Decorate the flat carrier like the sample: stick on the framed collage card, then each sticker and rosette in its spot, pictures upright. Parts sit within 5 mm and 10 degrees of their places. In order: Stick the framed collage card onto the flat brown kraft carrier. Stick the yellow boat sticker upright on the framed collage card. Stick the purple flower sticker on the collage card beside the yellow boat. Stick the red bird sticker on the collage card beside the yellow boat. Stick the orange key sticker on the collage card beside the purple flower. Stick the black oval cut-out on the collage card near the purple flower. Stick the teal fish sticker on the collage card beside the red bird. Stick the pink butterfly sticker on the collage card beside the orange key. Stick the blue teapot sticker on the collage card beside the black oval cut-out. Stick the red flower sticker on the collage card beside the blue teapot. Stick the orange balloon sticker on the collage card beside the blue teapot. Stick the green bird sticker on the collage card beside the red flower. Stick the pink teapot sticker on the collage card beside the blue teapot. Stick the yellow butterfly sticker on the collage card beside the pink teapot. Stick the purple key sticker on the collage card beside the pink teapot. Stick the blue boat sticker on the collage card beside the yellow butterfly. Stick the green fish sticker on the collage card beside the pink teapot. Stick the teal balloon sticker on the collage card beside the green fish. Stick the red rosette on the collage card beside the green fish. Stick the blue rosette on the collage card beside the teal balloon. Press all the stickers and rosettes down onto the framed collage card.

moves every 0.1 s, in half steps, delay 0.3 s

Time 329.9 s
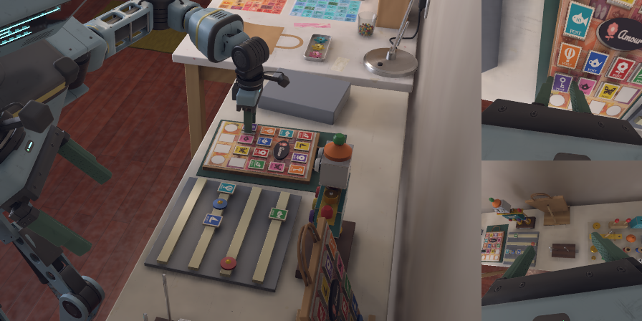C539 R451631379565576502497505400110e346624376 L500736571500600500478500403033e440671618

L500502500
L500500500500500500510
L500500500500500500504
hold
hold
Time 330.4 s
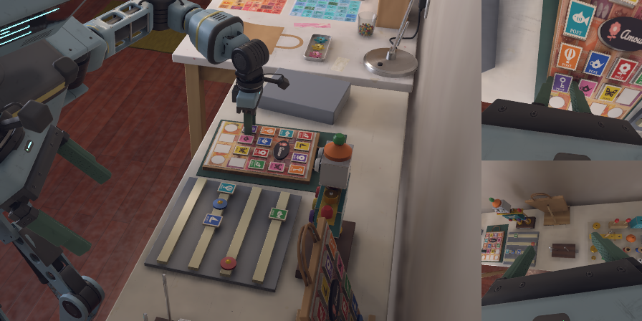C539 R451631379565576502497505400110e346624376 L500737571500600500478500403033e440672618

hold
hold
L500490500
L500478500
L498464495
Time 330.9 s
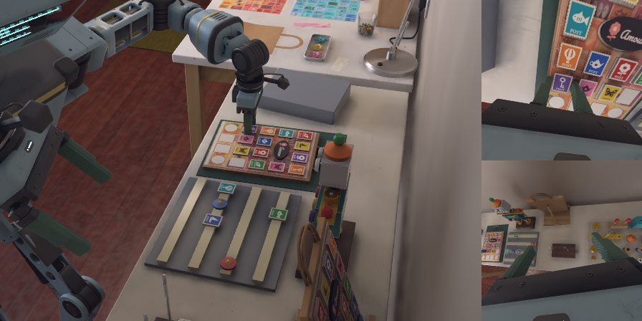C539 R451631379565576502497505400110e346624376 L501737571500600500478500403037e440672618

L497454486
L492460462
L483476437500502500503
L479490415
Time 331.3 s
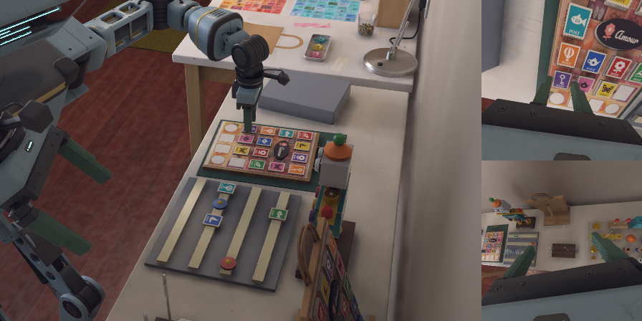C539 R451631379565576502497505400110e346624376 L500733570500600500478500403037e440671618

L476498401
L475500399e553518457
L474500396500502500500e554514449
L474500400
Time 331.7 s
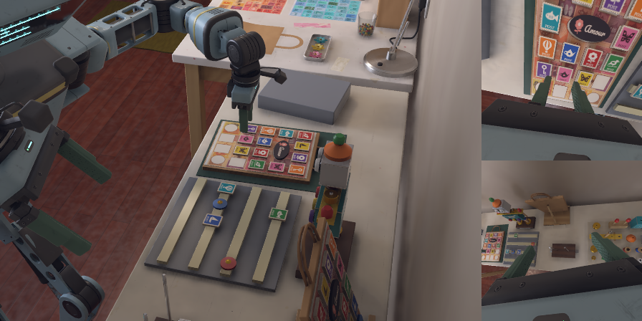C539 R451631379565576502497505400110e346624376 L497727558500600500477500403040e445673615

L473502402499502502503
L473502402
L473500398
L474500396
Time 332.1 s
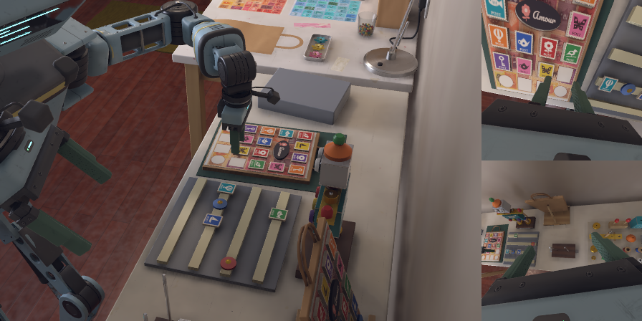C539 R451631379565576502497505400110e345624376 L492726535500600500476501403040e456677604

L475500399e542512414
L473502398498502499500e537508411
L474502400498502499503e531508409
L476502406
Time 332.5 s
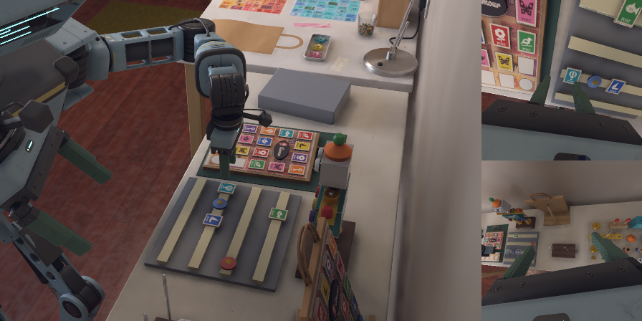C539 R451631379565576502497505400110e345624376 L486727513500600500475500403043e468682587

L480504418
L484506444500502500500
L491508470
L496504488
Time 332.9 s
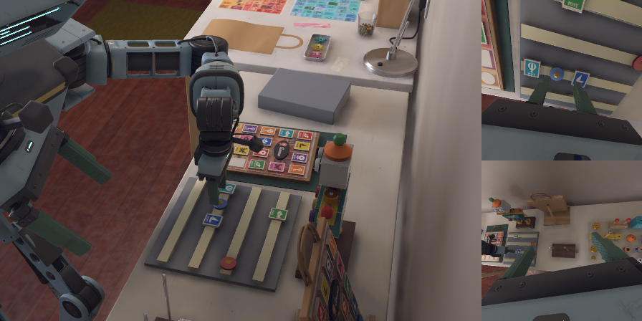C539 R451631379565576502497505400110e346624376 L481727491500600500475500403046e475684568

L499502497
hold
hold
L500514500
